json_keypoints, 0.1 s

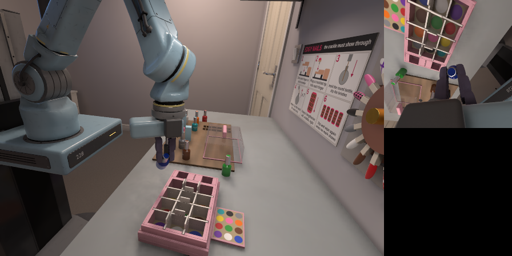R 501 -143 135, 1 -3 -100, -86 -51 0, 15. Base. Camera 604 -494 342, -14 92 -36, 98 18 6
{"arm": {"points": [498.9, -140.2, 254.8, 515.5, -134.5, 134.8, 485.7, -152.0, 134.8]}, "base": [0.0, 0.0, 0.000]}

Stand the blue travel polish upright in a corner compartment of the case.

{"arm": {"points": [500.4, -138.3, 257.0, 519.6, -148.5, 138.6, 503.4, -160.2, 138.7]}, "base": [0.0, -0.1, 0.000]}
